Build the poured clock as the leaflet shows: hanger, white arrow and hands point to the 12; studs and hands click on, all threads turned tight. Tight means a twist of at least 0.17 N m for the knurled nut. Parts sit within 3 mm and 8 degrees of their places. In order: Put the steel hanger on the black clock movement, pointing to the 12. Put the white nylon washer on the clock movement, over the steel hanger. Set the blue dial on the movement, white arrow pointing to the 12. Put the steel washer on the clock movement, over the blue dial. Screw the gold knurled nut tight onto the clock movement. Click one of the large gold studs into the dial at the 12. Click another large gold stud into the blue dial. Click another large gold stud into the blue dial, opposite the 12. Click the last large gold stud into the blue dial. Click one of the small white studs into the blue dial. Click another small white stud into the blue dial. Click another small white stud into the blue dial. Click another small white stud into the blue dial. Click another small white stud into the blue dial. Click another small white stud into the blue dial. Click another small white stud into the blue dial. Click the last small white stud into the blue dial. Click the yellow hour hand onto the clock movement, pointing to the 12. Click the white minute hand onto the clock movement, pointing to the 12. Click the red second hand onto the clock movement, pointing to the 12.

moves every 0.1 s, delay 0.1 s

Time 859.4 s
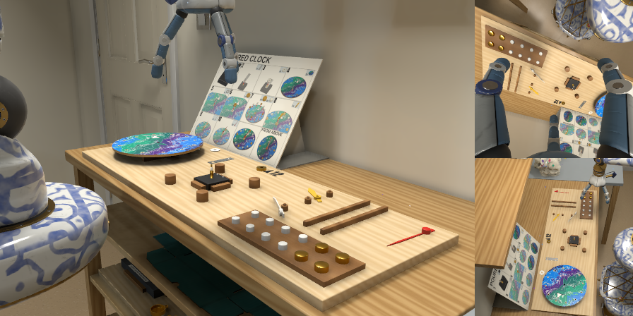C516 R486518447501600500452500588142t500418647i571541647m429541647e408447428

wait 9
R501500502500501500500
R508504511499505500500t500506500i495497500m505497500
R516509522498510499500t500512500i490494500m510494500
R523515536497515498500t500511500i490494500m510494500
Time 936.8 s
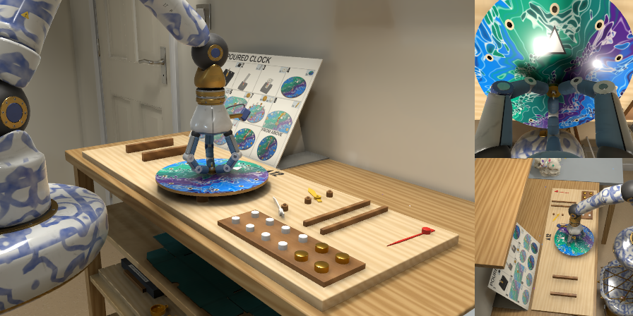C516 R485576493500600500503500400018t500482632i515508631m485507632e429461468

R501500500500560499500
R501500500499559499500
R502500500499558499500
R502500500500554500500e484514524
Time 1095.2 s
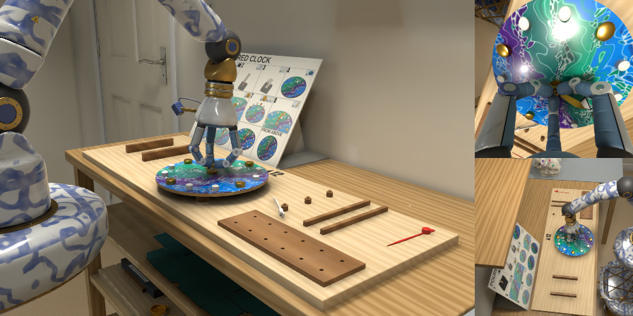C516 R485573493490599490574514566008t500490631i512507632m489506632e437462465

hold
R502500500i485494489
R504499499
hold
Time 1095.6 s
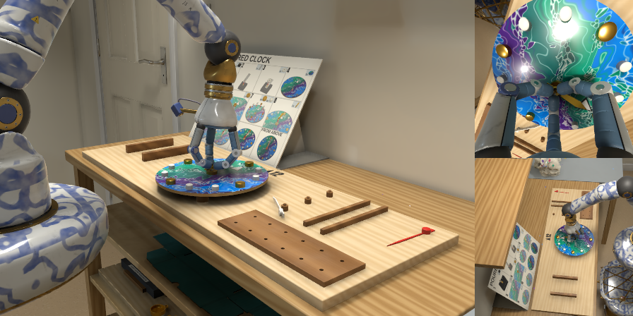C516 R485574492490599489574515566008t500490632i513507633m489506632e437462465

hold
R501500501
R500500503
R499500503
R500500502
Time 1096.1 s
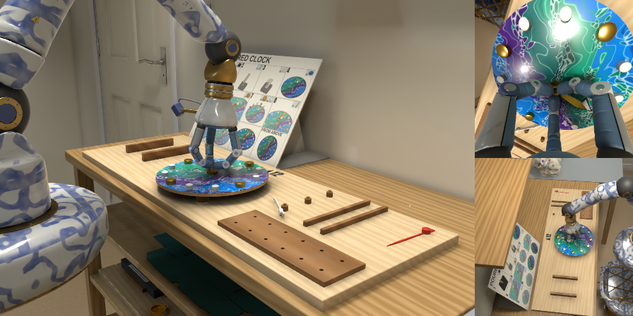C516 R485574493490599489574515566008t500490632i512507633m489506632e438462465

R501500500
R501500499
R501500499
R501501499
hold
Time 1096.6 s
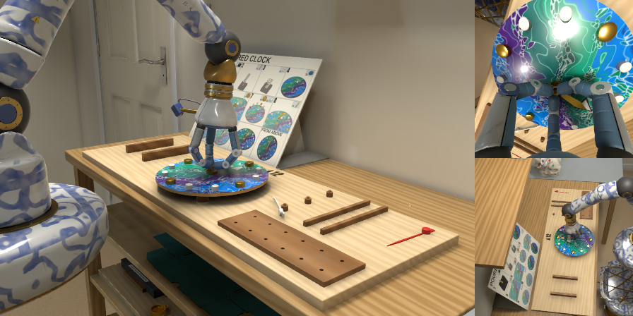C516 R485574493490599489574515566008t500490632i512507633m489506632e437462465

R501501500
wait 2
R500501500
R500502500
R500502500
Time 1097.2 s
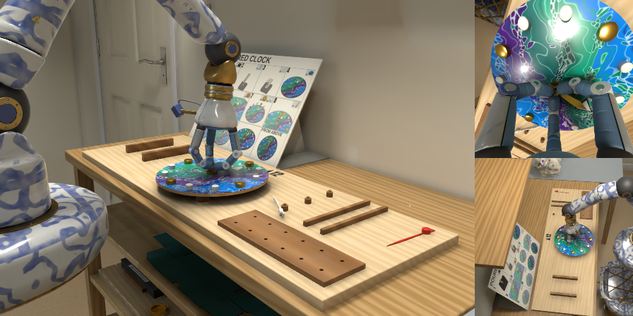C516 R485574492490599489574515566008t500490632i512507633m489506632e438462465

Ri484494488
hold
hold
R501501500500503500500t500506497
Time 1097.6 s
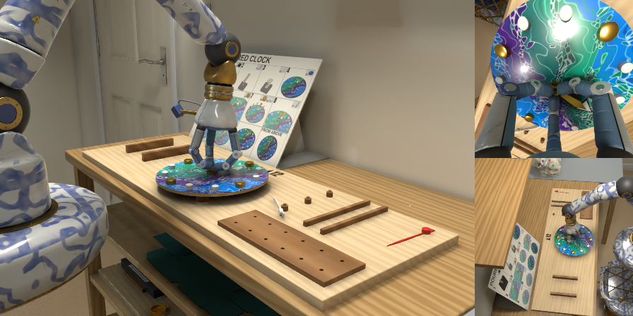C516 R485575492490599489574515566008t500490631i512507633m489506632e438462465

R500501500500505500500
R500502500500504500500
R500504500
R500506500
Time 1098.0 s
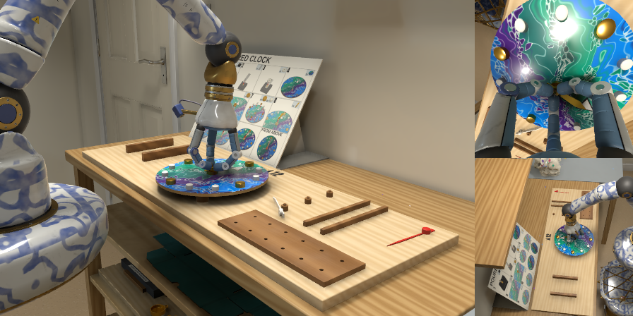C516 R485575492489599490577514562008t500490632i512507633m489506632e438462465

R500508500
hold
R501506500t500508495i487493490m513493490
R501501500
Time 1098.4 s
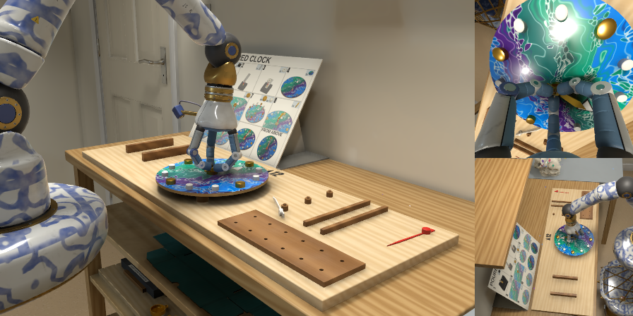C516 R485575492490599490577514562009t500490631i513507632m489506632e438462466

R501497500
R501496500
hold
hold
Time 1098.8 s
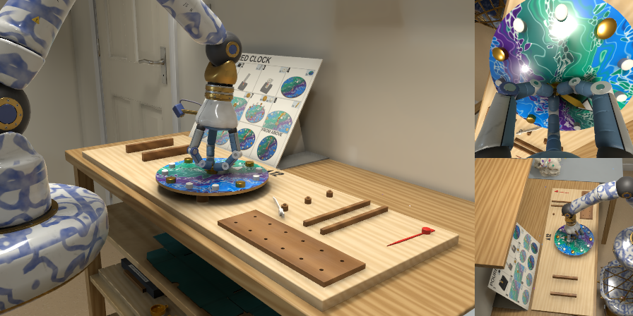C516 R485574492489599490577515562008t500490631i513507632m489506632e438462465

hold
R500500500t500504497i493496495m507496495
R500501500t500500501i499500500m501500500
R500501500t500499500i501501500m499501500
R500499500t500498500i502501500m498501500
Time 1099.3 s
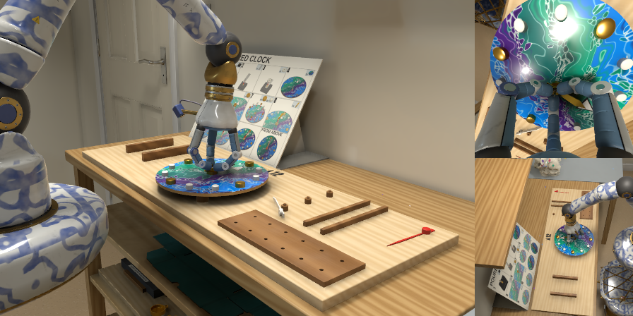C516 R485575493489599490577515562009t500489632i513507633m489506633e438462465

R500493500t500497499i502502500m497502500
R501485499t500496500i503502500m497502500
R505477495500499499500t500491501i507504500m493504500
R511474488500495499500t500485502i511507500m489507500
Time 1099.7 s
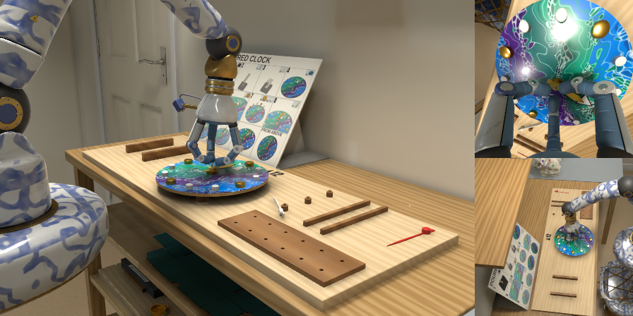C516 R485570492490599490577514562016t500486631i516509633m486508632e437461464

R522484475502482497500t500483502i514508504m485509502
R533497463504468494500t500485506i514508508m485509507
R539503456503462492500t500490506i508505506
R540504455502461492500t500495504
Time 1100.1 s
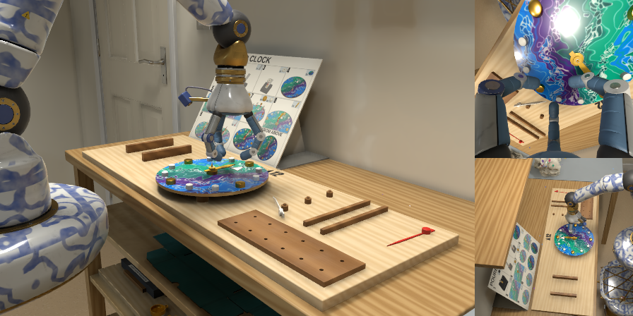C516 R496565480499600492554507584053t500466637i531518638m470517637e436458457

R540505456500460491500
R539506456499460490500t500499500
R537505458497461490500t500500499
R534504462495462490500t500500499
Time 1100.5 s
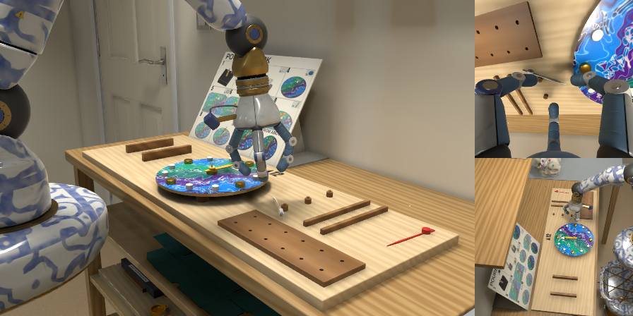C516 R513567461516599496500504600059t500463639i532519640m467519639e441456447

R527504470495467490500t500499501
R519503478496475492500
R510501488497486495500
hold
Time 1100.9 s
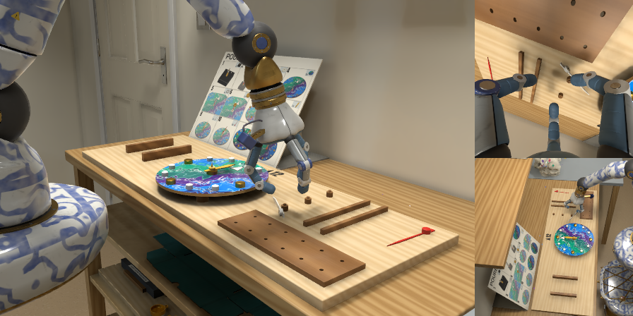C516 R523568449528596498459514590060t500462640i532519640m467519639e444457440

hold
R500500500
R500502500e500501504
R499511500e505504506
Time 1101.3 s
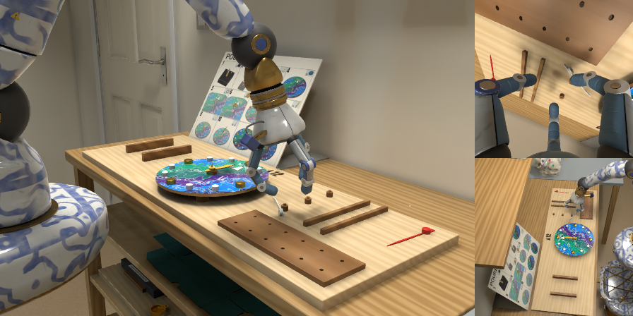C516 R524569449529596498458515590060t500462640i532519640m467519639e444457439

R499519500
R500519499
R501515499
R503509500
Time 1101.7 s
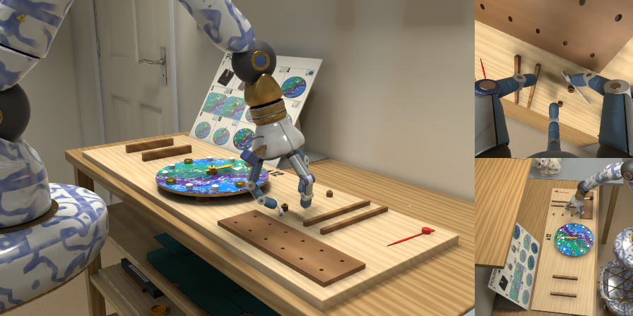C516 R524575449529596498458515590060t500462640i532519640m467519639e448459441

R504504501
R505501501
R506500501
R506500501
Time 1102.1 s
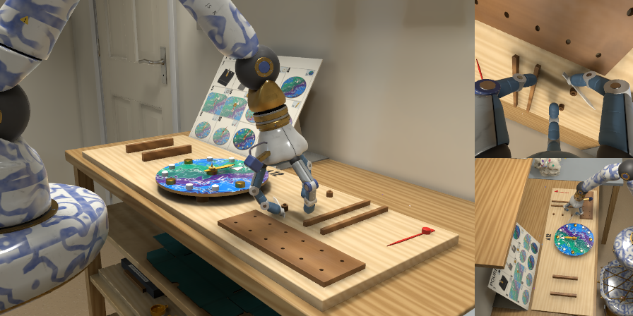C516 R526577449529596498458515590060t500462640i532519640m467519639e450460442

R505500501
R505500501
R506500501
R506500501
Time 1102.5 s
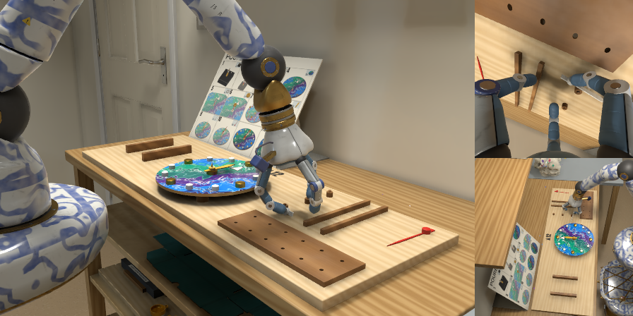C516 R528577450529596498458515590060t500462640i532519640m467519639e452461442

R506499501
hold
R501500500
hold
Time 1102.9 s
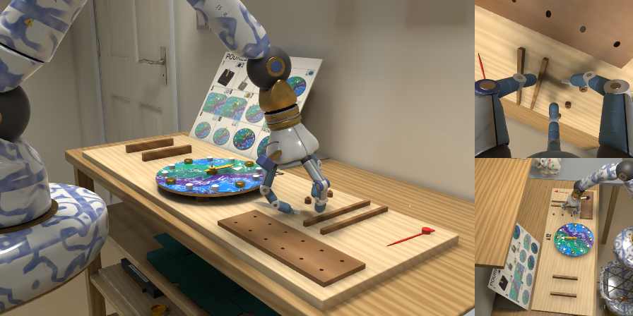C516 R530577450529596498458515590060t500462640i532519640m467519639e453462442

hold
hold
R500496501500495500500
R500493502500490500500
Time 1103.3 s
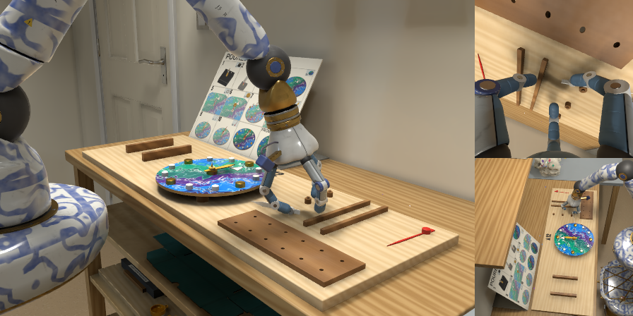C516 R530577450529596498457515589060t500462640i532519640m467519639e453462442

R503492504500485500500
R505493507501482500500
R506496510501482500500
R506498511500485500500
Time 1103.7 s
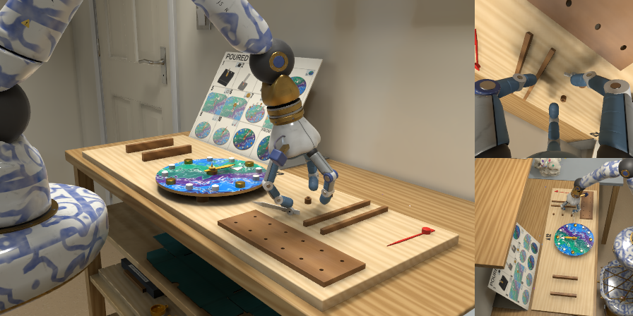C516 R531574452529596505438515577060t500462640i532519640m467519639e453461437

R503499508500490500500
hold
hold
hold
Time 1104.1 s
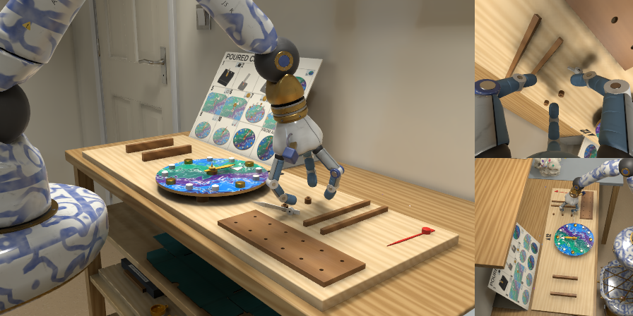C516 R532574455528596508430515569060t500462640i532519640m467519639e454462435

R501502500
R501505500
R500505500
hold
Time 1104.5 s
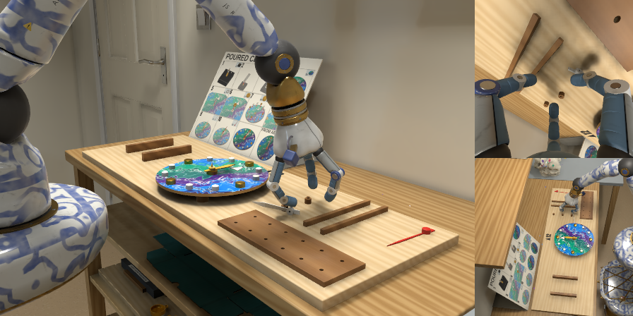C516 R533575455528596508430515570060t500462640i532519640m467519639e455463435

R501500501
R502500502
R502501502
R501501503
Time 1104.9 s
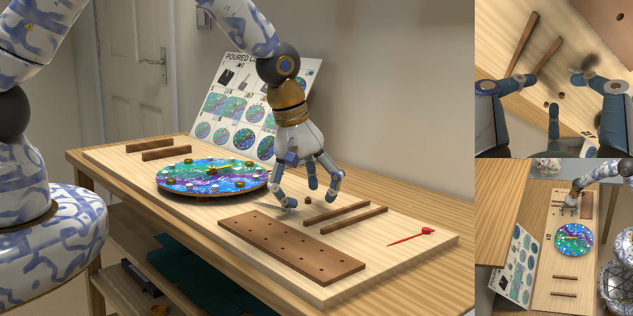C516 R533576456528596508430515570060t500462640i532519640m467519639e456463435

R501500503
R502500503
R502501503
R501502503
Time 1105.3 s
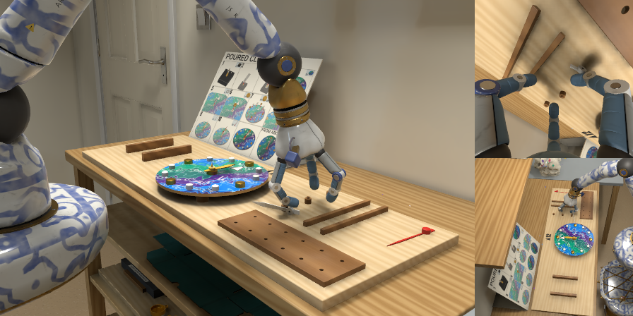C516 R534576457528596508430515570060t500462640i532519640m467519639e456464435

R501502503
R501501503
hold
hold
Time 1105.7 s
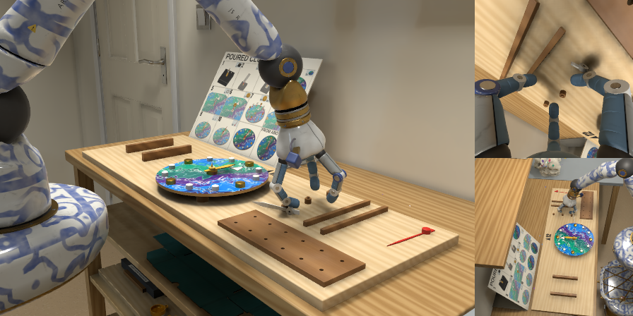C516 R534577458528596508430515570060t500462640i532519640m467519639e457464436

hold
R500494500t500504496i496497494m505497494
R499489499500501501500t500512493i491495493m510494493
R494490496500504504500i490494495m510494495
R490495494500509507500i491495498m509495498
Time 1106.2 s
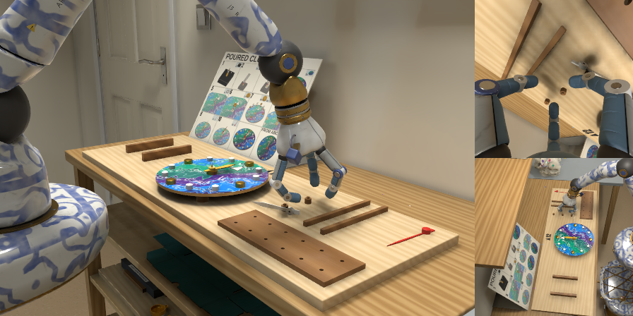C516 R534574458528596508430514570049t500467636i528516635m472516635e456464436

R487497492500513510500t500503499m505497499
R486498491500516512500t500502500i495497500m505497500
R487500491499518513500t500503500i496498500m504498500
R487502493498518512500t500504500
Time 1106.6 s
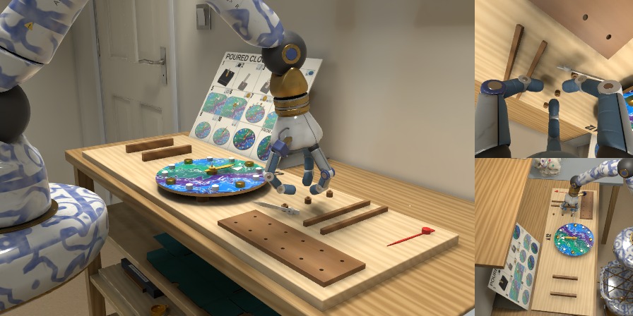C516 R528573455516599505442506581031t500474633i519511633m480511633e455463436

R488503493498515511500t500502499i499499499m501500499
R490504493498511509500t500504498i495497497m504497497
R494503496498506505500t500502500i499500500m501499500
Rt500501500i498499499m502499499
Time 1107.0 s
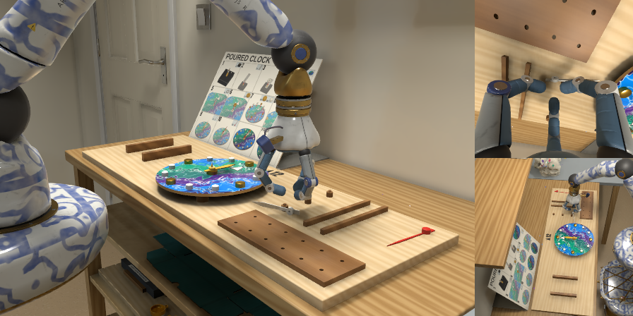C516 R523574452501600501461500592023t500478632i516509632m484510632e457465438

Rt500504498i494497497m506497497
Rt500501500i501500500m501500500
R501501500t500501501i503501502m498501502
R500505500
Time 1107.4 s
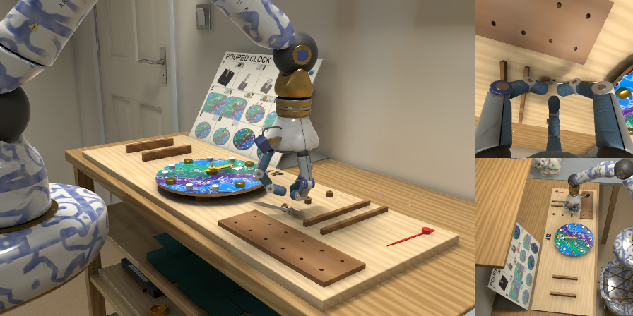C516 R522574451500600500463500593015t500482631i512507630m488507630e457465439

R500510499
R500516499i501501500
R500520499
R500516500
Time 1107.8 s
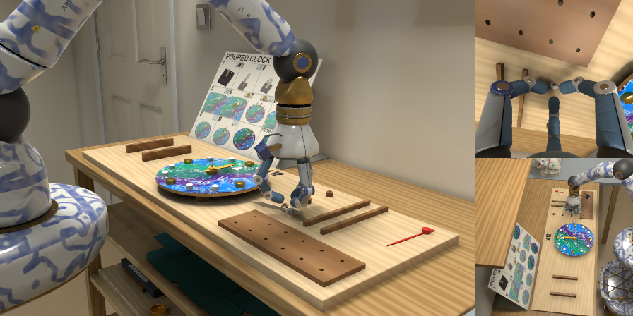C516 R522579451500600500463500593021t500481632i516509633m485509633e460467439

R500509500
hold
hold
hold
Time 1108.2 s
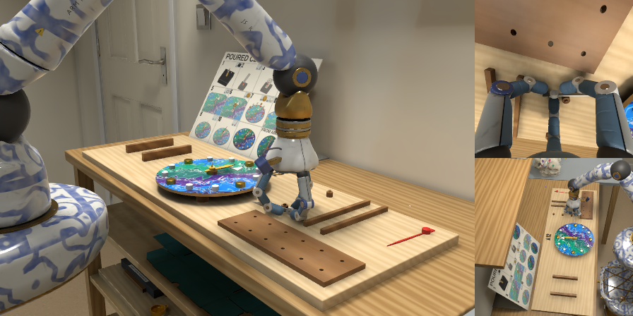C516 R522583451500600500462500593021t500481632i516509632m485509633e462469439

Rt500505500i496498500m504497500
R500500500
Rt500505500i496498500m505497500
Rt500504500i496497500m505498500
Rt500504500i496497500m505498500
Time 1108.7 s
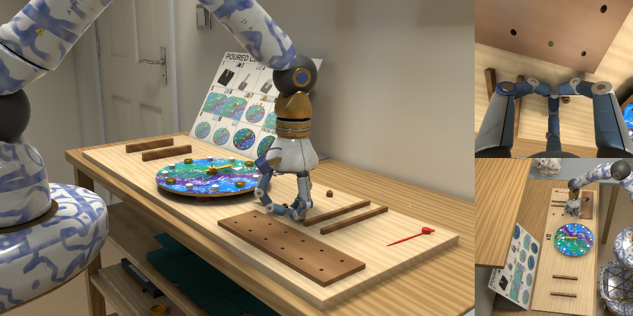C516 R522583451500600500462500593011t500487632i512507633m489506633e462469439

Rt500502500i496497500m502499500
Rt500502498i496498497m504498496
Rt500504496i493497494m508495493
Rt500507494i490495491m511493490
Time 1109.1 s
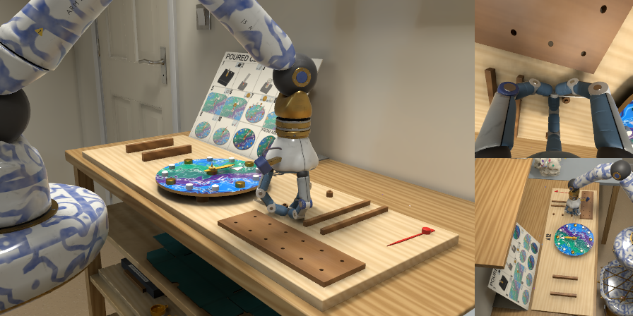C516 R522583451500600500462500593007t500489632i510505633m490506633e462469439

Rt500505497i493497495m509494493
R500498500t500503499i495499497m507496495
R500496500m507495495
R500494500
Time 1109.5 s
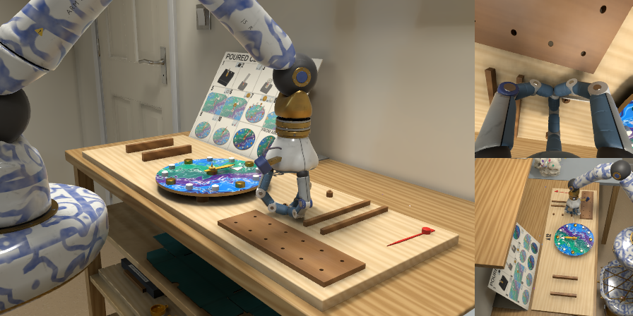C516 R522583451500600500462500593005t500490631i509504631m491505632e461469439

R500491500
R500489500
R500489500e494496502
R500492500e496497503
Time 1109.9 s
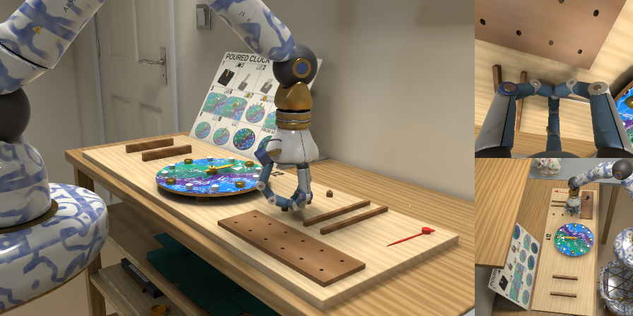C516 R522579451500600500463500593005t500490631i509504631m491505632e460467439

R500496500
hold
Ri495500497
hold
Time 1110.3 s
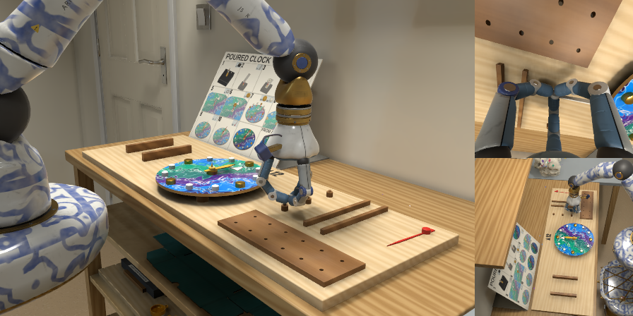C516 R522578451500600500463500593005t500490631i509504631m491505632e459466440

R503499504500506501500
R508498512500516502500
R513498524499526503500
R517498535498535504500i494500496m508494493
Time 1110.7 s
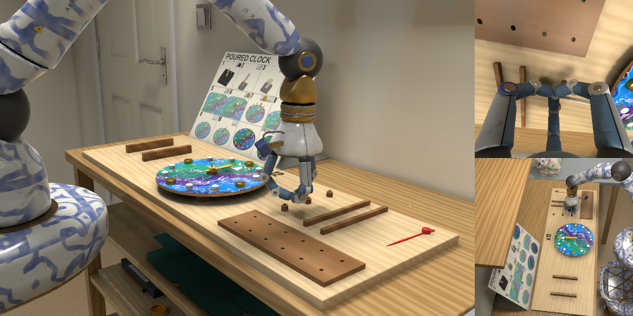C516 R525577454498600500477500597005t500490631i509505631m491505632e460468441

R515498545497536504500t500504498i493499496m509494493
R508500552497531503500t500504497i492498495m510493491
R502507548498522502500t500505497m511494491
R500515535
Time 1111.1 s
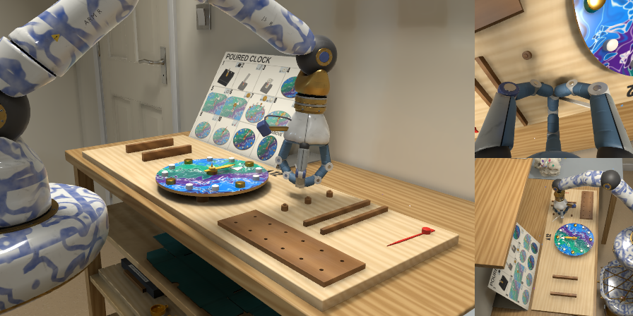C516 R530577474492600499524503597004t500490631i508505631m490504632e465476453

R500518520m511494492
R500513509t500503498i494499496m509495493
R500507502t500502499i496500498m508496495
hold
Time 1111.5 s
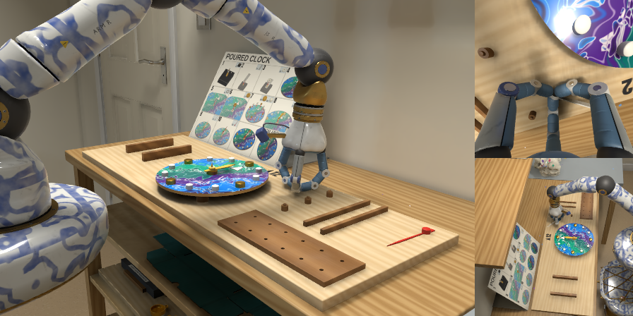C516 R530583482491600499529504596004t500490631i508505631m490504632e467482459

Rm509496494
hold
hold
Rt500501499i498500499m505498497
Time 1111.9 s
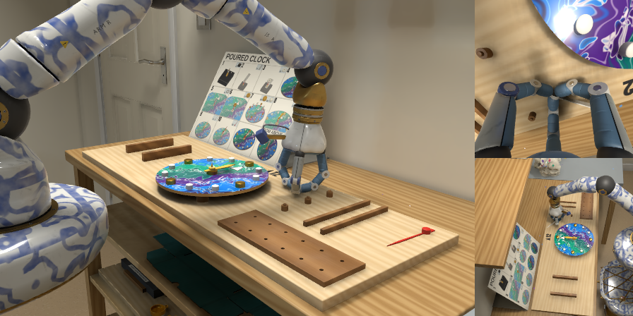C516 R530583481492600499529503596005t500490631i508505631m490504632e468482459

R500499500500501500500t500499500i499500500m500499500
Ri501501500m499500500
Rt500498500i502501500m499501500
R501499500500500499500t500498500i502502500m499501499
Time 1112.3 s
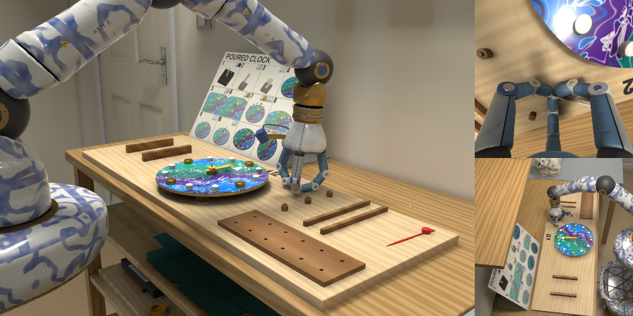C516 R530583481492600499530503595007t500489631i509505631m488505633e468482459

R502499500500500497500t500497500i503502500m498501499
R503499500500500497500t500491500i507504500m492505499
R503499500500500497500t500492501i507504501m493505500
R504500501i506503501
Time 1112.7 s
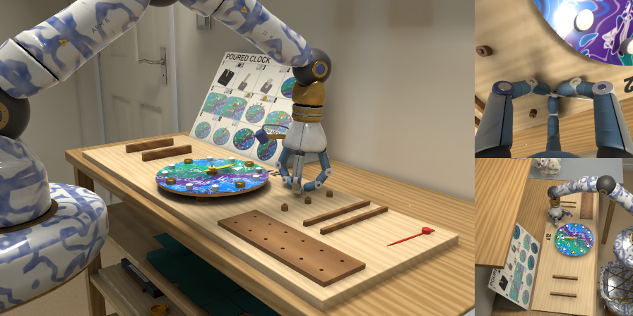C516 R531583481495600499530502595019t500482631i514508631m484508632e467482459

R504500501501500498500t500498501m498502501
R505500500501500497500
R504499500500500496500
hold
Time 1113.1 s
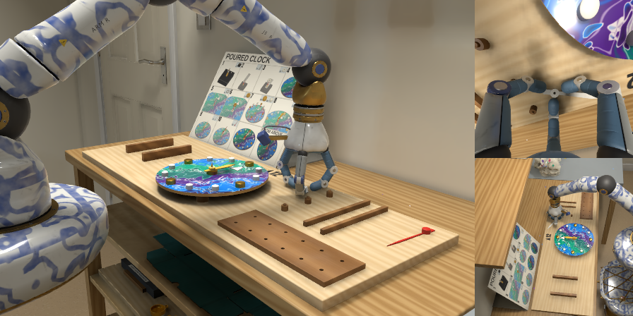C516 R533583482499600500530500595027t500478633i518511632m481511633e467481459

hold
hold
R500493500t500502499i499499499m502499499
R501484500500498500500t500504498i496498498m504498498
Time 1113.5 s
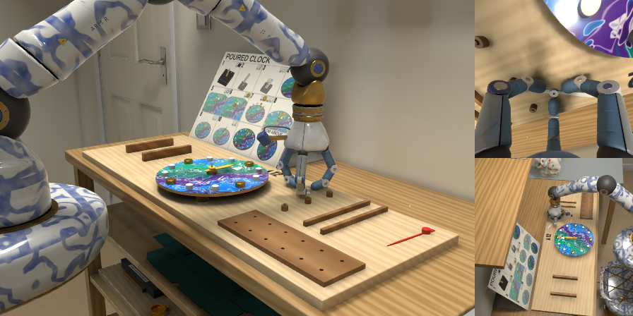C516 R533582482500600500530500595027t500478633i519511632m481511633e466481459

R502475501498488500500t500501500i499500500m501500500
R502471502495477500500t500502500i497499499m503499499
R502474502493472501500t500499501i501500501m499500501
R503480502493473501500i501500501
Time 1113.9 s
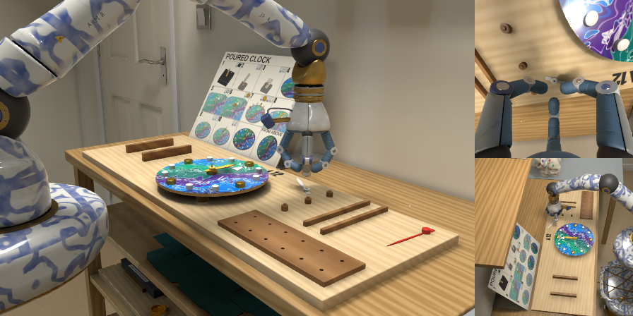C516 R534572482501600495508505600022t500481632i516510631m484510632e464478459

R502490501495483501500
R501497501
hold
R500500500
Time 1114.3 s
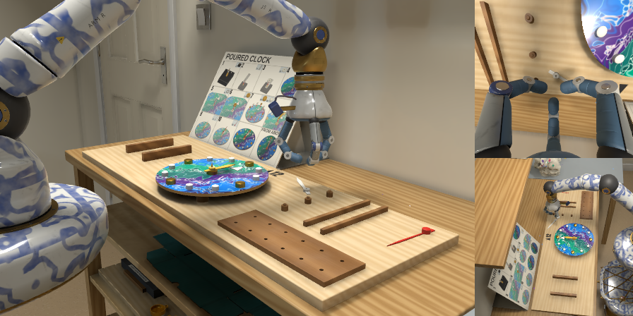C516 R535568482501599489488511599024t500480632i517510632m483509632e464478459

R500501500
R500511500500501500500
R500523500500502500500
R499531500500502500500
R499532500
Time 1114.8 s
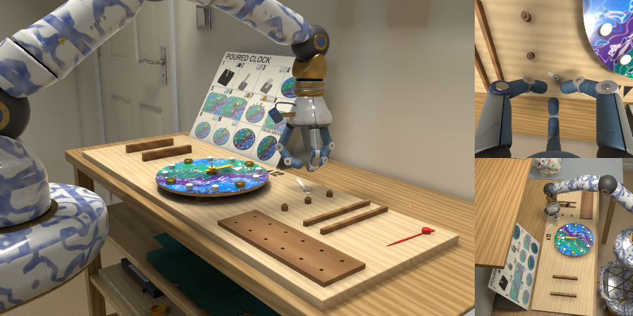C516 R535573482501599489489511599024t500480632i517510632m483509632e465480460

R500525499
R500515499
hold
R499502500m500501501
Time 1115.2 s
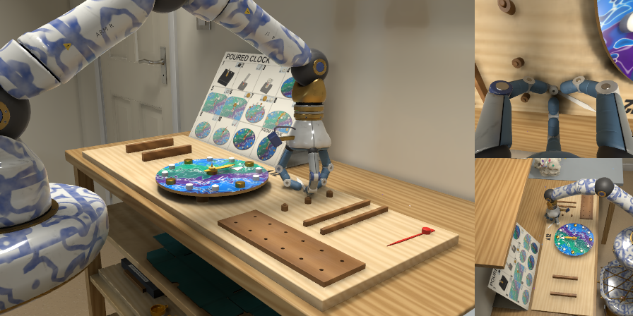C516 R535583482501599489490511599023t500480632i517510632m483509632e468484461

R500502500
Ri501501501
Rt500503500i498500501m502500501
Rt500505500i496498501m504499501
hold
Rt500504501i496498501m504499501
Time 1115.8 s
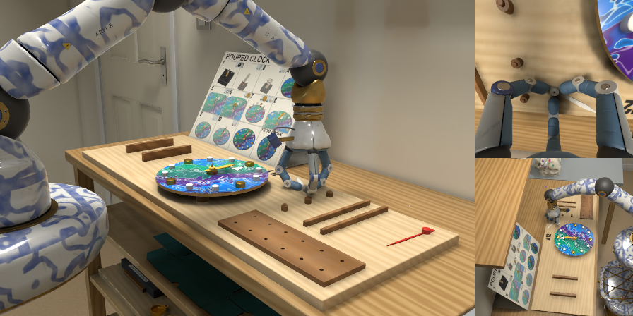C516 R535583482501599490490510599019t500483632i515509632m484508632e468484461

Rt500503501i496498501m504498501
Rt500503501i501500501m504498501
Rt500504500i501501500m500500501
Rt500504500m499501500
